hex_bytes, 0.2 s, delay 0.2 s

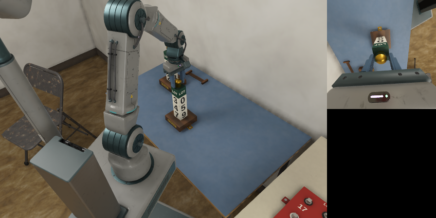R -10 729 920, 0 100 0, -82 0 -58, 43. Base. Camera 985, -7 69 72, 99 10 0

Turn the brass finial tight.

8017FB7FE7FC80E5A7D00800800800
